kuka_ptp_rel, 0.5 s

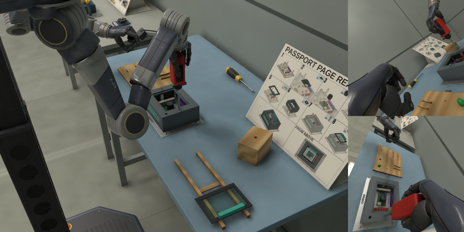R joints 33 27 -47 109 45 -94 -29, 424 -72 233, 0 -1 -100, 47 89 -1, 35, tips 3 20 123, 23 66 125, 6 73 125, -12 66 122, -28 65 109. L joints 106 49 -109 77 -38 57 71, 421 312 152, 47 -48 -74, -53 52 -67, 7, tips 18 -31 106, 18 -63 108, 6 -43 74, -10 -41 66, -21 -39 60. Torso joints 754. Base. Camera -27 -1079 845, 32 74 -59, 90 -43 -6

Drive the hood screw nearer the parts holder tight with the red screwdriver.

R: PTP_REL {A1 -0.75, A2 4.84, A3 1.07, A4 -4.50, A5 9.98, A6 -3.35, A7 -10.67}
R: GRIP(21.0)
R: SET_index({index_x -0.7, index_y -1.4, index_z -1.0})
R: SET_middle({middle_x -1.4, middle_y -1.1, middle_z -0.4})
L: PTP_REL {A1 0.32, A2 0.03, A3 -0.13, A4 0.18, A5 0.00, A6 0.11, A7 -0.07}
L: GRIP(6.8)
